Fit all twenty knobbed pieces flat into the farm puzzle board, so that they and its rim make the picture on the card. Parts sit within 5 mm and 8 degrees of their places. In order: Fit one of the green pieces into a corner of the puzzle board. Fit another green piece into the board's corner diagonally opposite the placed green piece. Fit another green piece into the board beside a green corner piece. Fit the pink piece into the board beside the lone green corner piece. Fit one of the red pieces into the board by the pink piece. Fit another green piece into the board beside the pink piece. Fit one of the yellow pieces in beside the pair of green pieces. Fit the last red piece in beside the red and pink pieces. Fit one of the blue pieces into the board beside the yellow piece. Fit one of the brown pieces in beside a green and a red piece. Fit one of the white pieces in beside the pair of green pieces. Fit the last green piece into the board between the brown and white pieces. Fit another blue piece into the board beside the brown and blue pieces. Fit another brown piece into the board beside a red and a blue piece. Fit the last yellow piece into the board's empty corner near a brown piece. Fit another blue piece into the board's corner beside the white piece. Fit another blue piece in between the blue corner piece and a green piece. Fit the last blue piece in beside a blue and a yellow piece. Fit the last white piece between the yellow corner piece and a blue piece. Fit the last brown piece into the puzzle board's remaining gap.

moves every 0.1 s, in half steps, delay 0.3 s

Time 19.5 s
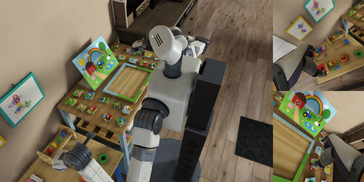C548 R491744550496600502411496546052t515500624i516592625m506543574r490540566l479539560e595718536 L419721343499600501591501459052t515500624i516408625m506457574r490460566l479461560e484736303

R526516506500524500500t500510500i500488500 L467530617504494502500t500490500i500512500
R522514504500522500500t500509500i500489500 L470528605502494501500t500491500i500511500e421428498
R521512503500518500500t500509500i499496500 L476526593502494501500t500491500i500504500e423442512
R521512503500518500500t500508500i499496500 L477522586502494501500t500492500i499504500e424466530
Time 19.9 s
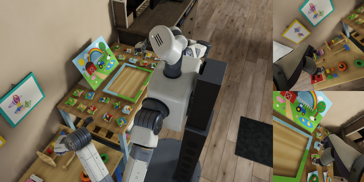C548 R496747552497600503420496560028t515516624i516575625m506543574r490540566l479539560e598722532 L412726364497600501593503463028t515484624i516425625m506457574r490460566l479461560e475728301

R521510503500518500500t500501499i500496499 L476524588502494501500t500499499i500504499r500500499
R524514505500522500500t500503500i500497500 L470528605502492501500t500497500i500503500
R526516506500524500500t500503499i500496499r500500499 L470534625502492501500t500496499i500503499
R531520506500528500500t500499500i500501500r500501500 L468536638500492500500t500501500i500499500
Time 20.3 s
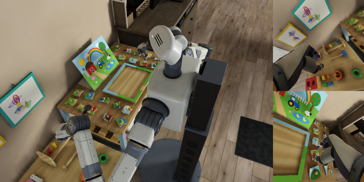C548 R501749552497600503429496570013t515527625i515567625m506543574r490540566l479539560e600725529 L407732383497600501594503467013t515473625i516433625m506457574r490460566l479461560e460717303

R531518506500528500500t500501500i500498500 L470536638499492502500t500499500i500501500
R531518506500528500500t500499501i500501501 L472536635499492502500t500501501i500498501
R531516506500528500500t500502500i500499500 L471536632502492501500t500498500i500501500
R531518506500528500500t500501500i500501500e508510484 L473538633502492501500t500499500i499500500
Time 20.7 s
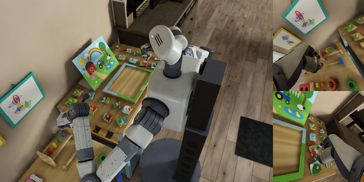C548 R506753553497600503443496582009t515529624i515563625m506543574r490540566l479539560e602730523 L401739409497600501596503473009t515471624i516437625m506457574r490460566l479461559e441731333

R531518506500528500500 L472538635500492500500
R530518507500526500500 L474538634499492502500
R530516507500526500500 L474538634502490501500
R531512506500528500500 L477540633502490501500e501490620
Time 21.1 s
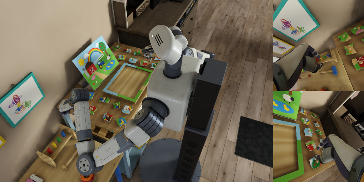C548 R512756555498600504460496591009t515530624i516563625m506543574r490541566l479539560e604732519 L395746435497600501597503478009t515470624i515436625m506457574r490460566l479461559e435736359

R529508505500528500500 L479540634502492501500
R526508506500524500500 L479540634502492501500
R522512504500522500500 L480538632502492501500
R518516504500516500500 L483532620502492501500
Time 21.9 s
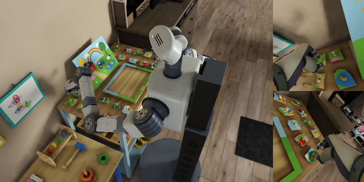C548 R522761557499600504490496599009t515530624i516564625m506543574r490541566l479539560e604737513 L387759486496600500599504488009t515470624i515436625m506457574r490460566l479461559e439727407

L497506505
hold
hold
hold
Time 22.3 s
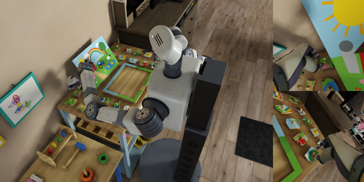C548 R523762557500600504492496600009t515530624i516564625m506543574r490541566l479539560e604737513 L386762494496600500599504490009t515470624i515436625m506457574r490460566l479461559e439722412

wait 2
R504514500
R505528498t500501500i500499500
R505538498t500504499i500496499r500500499e512500484
R503536499t500504500i500496500r500499500
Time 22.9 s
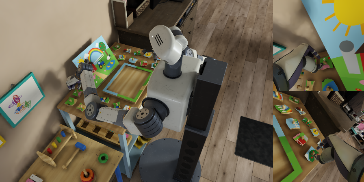C548 R523762557500600504492496600009t515530624i516564625m506543574r490541566l479539560e604737513 L386762494496600500599504490009t515470624i515436625m506457574r490460566l479461559e439722412

R500528500t500504500i500496500
R500518500
Rt499503500i500496500
R500502500t499501500i500496500
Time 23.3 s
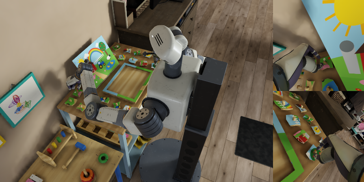C548 R524768557500600504492496600005t515532624i516561625m506543574r490540566l479539560e606737511 L386762494496600500599504490009t515470624i515436625m506457574r490460566l479461559e439722412

Rt500501499i500498499
R498498499t501506498i501495498m500500499r500501498l500500499
R498482499500502500500t502511497i502491497m500500497r500500497l501500497
R492462498502504501500i501491497
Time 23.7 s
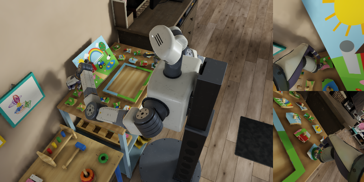C548 R524770556500600504492496600002t515534624i516559626m506543574r490540566l479539560e606738510 L386762494496600500599504490009t515470624i515436625m506457574r490460566l479461559e439722412

R472448498502510501500t501510497i501490497m500500497r500500497l501501497
R448448493500514500500t501510497m500500497r500500497l501501497
R421456489498516499500m500500497e407488602
R404466488498516499500m500500497r500500497l500500498e394460622
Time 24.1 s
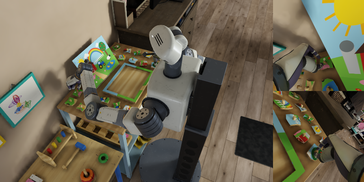C548 R522766556499600504494496600000t516536624i516558625m506544571r490540563l479539557e603738513 L386762494496600500599504490009t515470624i515436625m506457574r490460566l479461559e439722412

R408478490501516498500e393458604
R418490490501514498500i502490496m500500497r500501497l500500498e402468576
R426496489500510500500e413452567
R429498491499508502500e421430569
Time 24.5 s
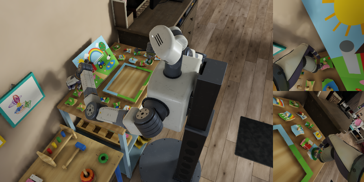C548 R509759554499600504503496600000t515536624i516558625m506544568r490540561l479540554e589736529 L386762494496600500599504490009t515470624i515436625m506457574r490460566l479461559e439722412

R431500492497510501500m500500497r500501498l500501499e421422564
R434502491497510501500e420432548
R434500491499510502500e417442536
R435500492500510500500m500501499r499501499l500501499e417454525
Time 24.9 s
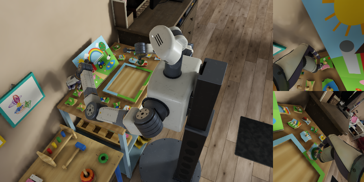C548 R493757552501600505511495599000t515536624i516557625m506544566r490541558l479540552e567723546 L386762494496600500599504490009t515470624i515436625m506457574r490460566l479461559e439722412

R431508492500512500500e413466516
R426520492500512500500e412484505
R442532492499510502500e434502495
R465538495499506502500
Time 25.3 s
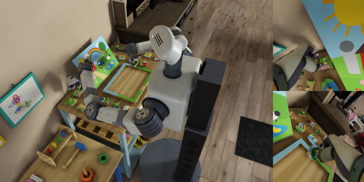C548 R482757551501600504518495598000t515536624i516557625m506544563r490542556l478541551e555715551 L386762494496600500599504490009t515470624i515436625m506457574r490460566l479461559e439722412

R488528497500504500500
R498514499
R498504499500500500500
hold
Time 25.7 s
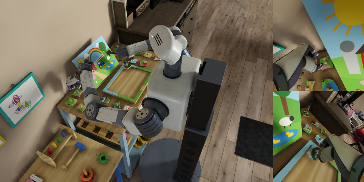C548 R470764549501600504525496597001t515536624i516558625m506545563r490542556l478542551e542715550 L386762494496600500599504490009t515470624i515436625m506457574r490460566l479461559e439722412

R500500500
hold
hold
R501504498500496500500 L503512504e497496501
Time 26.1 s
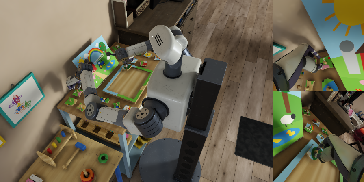C548 R470765549501600504525496597001t515536624i516558625m506545563r490542556l478542551e541715550 L386762494496600500599504490009t515470624i515436625m506457574r490460566l479461559e439722412

R502508496500494500500 L504526506i500501500e496492503
R503514499 L504536506t500496499i501504499e495490502
R502516501 L501536503t500496500i501504500e496492500
R498514504 L500528500i500504500e496494500
R497510505t501508498i501493498r500501500 L498518499t500498501e496494500
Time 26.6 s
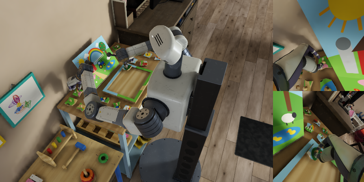C548 R470766549501600504523496597001t515536624i516558625m506545563r490542556l478542551e542716550 L386766495496600500599504490008t515470624i515437625m506457574r490460566l479461559e439721412

R498506504t500503499i500498499 Lt500497500i500504500
R499504502t500499500i500501500r500499500 Lt500496500i501504500
Rt500497500i500503500r500499500 Lt500499500i500501500
R500498500500498500500t500497500i500503500 L500498500t500495498i501504498m500500499
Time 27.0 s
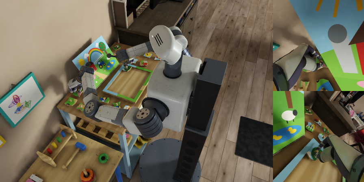C548 R470768550501600504523496597001t515535624i516558625m506545563r490543556l478542551e542716550 L386771495496600500599504490003t515466625i516441625m506457574r490460566l479461559e438720412

R502482501500492500500 L503482499500506500500t500490497i501508497m500500497r500500497l501500498e487488490
R503464504500482500500t500498500m500500502r500499502l500499501 L505464498500516500500t501488496i502511496e473478474
R505452513500468500500t500498500i499502500m500501504r500499506l501497503 L514448493500534500500m500500497r500500497l501499497e461478451
R510454525500454500500m500500505l501498505 L526444488500548500500m500500497r500500497l501500497
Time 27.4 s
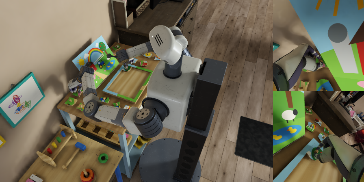C548 R470768550501600504521496598006t515532624i516561625m506545563r490542556l478542551e543716550 L386770495496600500599504489001t515465624i516442625m506456573r490460565l479461559e437720412

R519468540500442500500m500497506 L543450480500560500500m500500497
R523486550500436500500m500498506r500500502l500500502 L557458474500566500500m500500497r500500497l500500498
R527498559500434500500r500500502l500500502 L566476472499568497500
R527500564499432502500m500501504r500500502 L569490471499570497500m500500497r500499497l500500498
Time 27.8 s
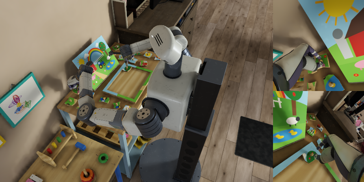C548 R472759554500600504493496600008t515530624i515563625m506544568r490541562l479539555e553708553 L391760493496600502592505462000t515464624i516442625m506456569r490460561l479461555e430717400

R528502566497430501500r500500502 L573500472499572497500
R528502566498430499500r500500502l501500502 L574500475501572498500m500500497r500499498l500499498
R528502566500432500500r500500502 L573500477501570498500
R530502567499432502500 L572502479501568498500m500499498r500499498
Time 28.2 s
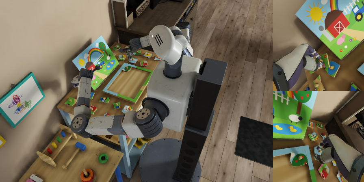C548 R477759566498600503451496587008t515530624i515564625m506543574r490541564l478539557e572696553 L404757487497600503566504425000t515464624i516442625m506456566r490460558l479461553e426719385

R528500562499438502500l500500501 L568502481501564498500
R524500556499444502500 L562500485501560498500t502490497m500499498r500499499l500499499
R522500552499448502500 L559500488501556498500
R519500553499448502500 L556502489498552499500
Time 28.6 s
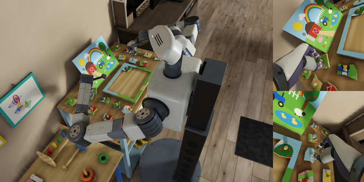C548 R482759578498600502418497557008t515530624i515564625m506544574r490541566l479539559e582688550 L418756483498600504526504404000t515464624i516442625m506455564r490459557l478460552e425719376

R520500551500448500500 L557502492498552499500r499498499
R521504550500448500500 L562500491498556499500
R519510549500446500500 L570500493501564498500
R516514541499454502500 L574500493501568498500
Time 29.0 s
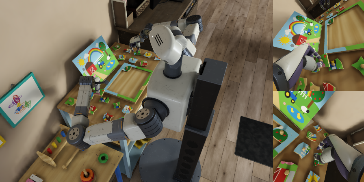C548 R486759587496600501405496530008t515530624i515564625m506544574r490541566l479539559e583687550 L428757481500600504495504400001t516464624i516442625m506455562r490458556l478459551e425719374

R510516529499464502500 L578502495501570498500
R507514514499478502500 L577500497498570499500
R502508505 L576500498498570499500
L576498503500570500500
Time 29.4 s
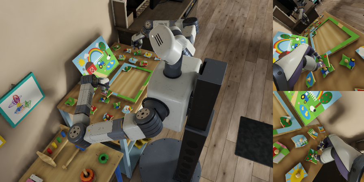C548 R489761596496600499400496498008t515530624i515564625m506544574r490541566l479539559e578692551 L442757480501600504454504411001t516464624i516442625m506455562r490457556l478459551e425719376

L577500505500570500500e509488564
L578500508500570500500e511480571
L577500510498568499500
L574500511498568499500
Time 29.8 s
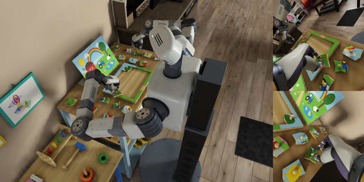C548 R489762597495600499400495492008t515530624i515564625m506544574r490541566l479539559e575694552 L456757480503600503419504442001t516464624i516442625m506455562r490457556l478459551e427720385

L572500512500570500500
L561510511500564500500e532482577
L551524513500556500500e527470570
L533538509498540499500e519468553
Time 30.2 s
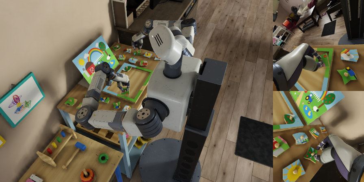C548 R489763597496600499400496492008t515530624i515564625m506544574r490541566l479539559e576694552 L473757482504600501401504490001t516464624i516442625m506455562r490457556l478459551e432717404

R500500500 L520542505500526500500e515484534
L508532502500512500500
hold
L500504500500502500500
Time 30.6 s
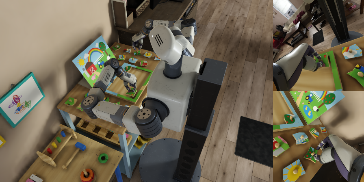C548 R490763597496600499400495492008t515530624i515564625m506544574r490541566l479539559e576694552 L480762483504600499402504518001t516464624i516442625m506455562r490457556l478459551e436713413

hold
hold
hold
hold
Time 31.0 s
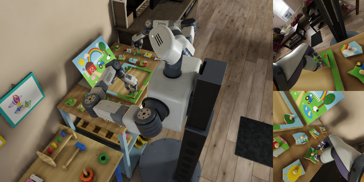C548 R489762597495600499400495492008t515530624i515564625m506544574r490541566l479539559e575694552 L481765484504600499403504523001t516464624i516442625m506455562r490457556l478459551e437713415

R502512501 L499504502
R504526502 L496508503500502500500
R504538502501500498500t500504499i500496499m500500499r500500499 L496514503
R501538503t500504500i500496500m500500501r500499500 L499516502
R500528500 L501514498
R500516500t500502501i500498501m500500501 L502510496t502492498i501508498
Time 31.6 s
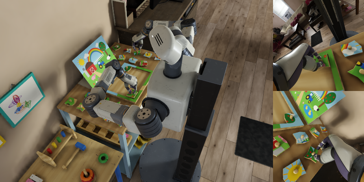C548 R490765597496600499400495492008t515530624i515564625m506544574r490541566l479539559e575695552 L480765484504600499403504523001t516464624i516442625m506455562r490457556l478459551e437713416

R500506500t500503500i501496500 L502506496t500497499i500503499
R500502500t500504500i501495500r500501500 L501504498t500501500i500499500
Rt500502499i500498499 Lt500503500i500497500
R500498500t500506498i500494498m500500498r500501499l500500499 L498498499500498500500t500503500i500496500
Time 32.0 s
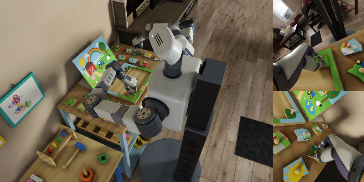C548 R490770597496600499400496492003t515534624i516560626m507543575r490540566l479539559e574697552 L481768484504600499403504523001t516464624i516442625m506455562r490457556l478459551e438715416

R501482498500508500500t501510497i502490496m500500497r500500497l501500497 L496482498500492500500
R500464496500518500500t501511496i502489496m500500497 L492464498500482500500t500502500m500500502r500501502l500500502
R498448486500536500500i502489496m500500497r500500497 L474450494500468500500i499499500m500503504r501504503l501503503
R497446474500548500500t501511497m500500497r500500497l501500497 L453450487500454500500t499502500m500500506r500501505l501502505e456478439
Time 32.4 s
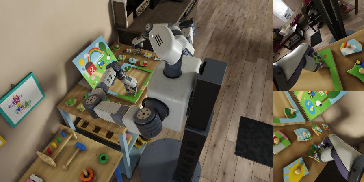C548 R490770597496600499400496492001t515535624i516559625m507544574r490541565l479539559e574696552 L480768483504600499403504523006t516467624i516438625m506455562r490457556l478459551e437715415

R495456464500554500500t501511497m500500497 L432466481500448500500m500502506r500501503l500501503e452482424
R494468457500552500500m500500497r500500497 L422486478501448498500m500500507r500500506l500500502e458490420
R491480454500552500500m500500497r500500497l500500498 L415498478501450498500r500501505l500500502
R492488452500552500500 L408500479500450500500m500499504
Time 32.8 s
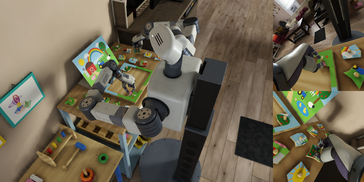C548 R490762595497600500401497512000t515536624i516558625m507544570r490540562l479539556e580690551 L476760482504600500400504504007t516469624i516437625m506457566r490460559l478461554e432712409

R490496451500554500500m500500497r500501497l500501498 L407502476500450500500r500500502l501500502
R492500447500558500500 L399502474500446500500l501500502
R490500442502564501500 L386500470500440500500r500500501
R489500435502570501500m500501498r499501499l500501499 L373500469500434500500e484486417
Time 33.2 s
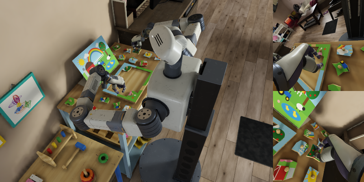C548 R488758586497600501411497545000t515536624i516558625m507544567r490540559l479539553e586685549 L460758478504600501405504470008t515470624i515437625m507457573r490460565l478461557e425710393

R487498434502572501500 L368500466500430500500l500500501
R486498431500574500500 L368500466500430500500
R486500431500574500500m500500499r500502499l500501500e426560520 L366502465499430502500
R487500430500574500500e414560519 L373506469499432502500
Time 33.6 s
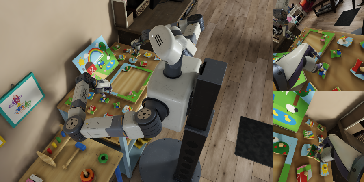C548 R487757573498600503441496580001t515536624i516558625m507545564r490541557l479540551e582688550 L435759472503600503428504431008t515470624i515437625m507456574r490460566l479461559e421709374

R489502430501574498500 L386510470499438502500
R489502435499570497500 L409514477502448501500
R492502447499558497500 L441514485502466501500
R493502459499546497500 L466514493501480503500
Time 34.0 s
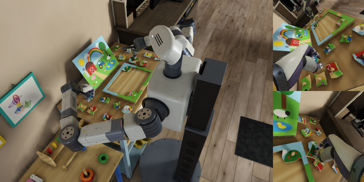C548 R484757562498600504479496598001t515536624i516558625m507545563r490543556l478541551e572696553 L413759466502600503461504408009t515470624i515437625m507456574r490460566l479461560e421707365

R494504462499542497500e432502503 L480512495499486502500
R494514462496544498500e426466507 L486508496
R492520465498548499500e423448508 L493504497500496500500
R497532474499540497500e442474501
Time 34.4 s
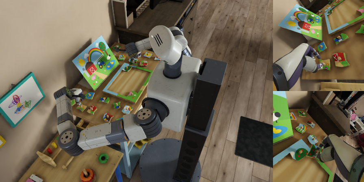C548 R483757551500600505519495598001t515536624i516558625m507545563r490543556l478542551e556707553 L399761463501600504487504401009t515470624i515437625m507456574r490460566l479461560e421708361

R498536486501526498500e463496498 L502500501
R501530494t502511497e484508497
hold
hold
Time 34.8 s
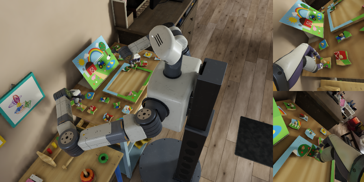C548 R482761544502600504546496589001t515536624i516558625m507545563r490543556l478542551e542700554 L397763462500600504491504400009t515470624i515437625m507456574r490460566l479461560e421708361

hold
hold
hold
hold
